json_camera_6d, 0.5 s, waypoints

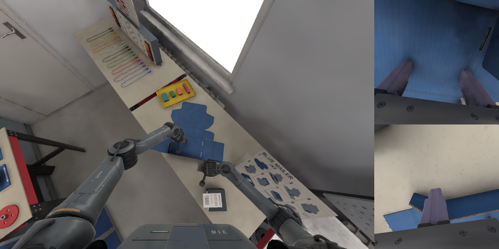R 103 294 843, -9 31 95, -98 -20 -3, 0. L -58 132 969, 1 31 95, -98 -17 7, 86. Base. Head 0 69. Camera 966, 0 -36 -93
{"right": {"position": [0.103, 0.294, 0.843], "rotation": [-0.185, 0.927, -0.325, -0.979, -0.204, -0.025], "gripper": 0.000}, "left": {"position": [-0.058, 0.132, 0.969], "rotation": [-0.187, 0.935, -0.302, -0.982, -0.175, 0.069], "gripper": 0.086}, "base": [0.000, 0.000, 0.000], "head": [0.000, 1.200]}

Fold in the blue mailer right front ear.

{"right": {"position": [0.151, 0.263, 0.886], "rotation": [-0.188, 0.929, -0.318, -0.965, -0.236, -0.118], "gripper": 0.000}, "left": {"position": [-0.058, 0.136, 0.980], "rotation": [-0.187, 0.938, -0.293, -0.982, -0.173, 0.072], "gripper": 0.086}, "base": [0.000, 0.000, 0.000], "head": [-0.001, 1.200]}
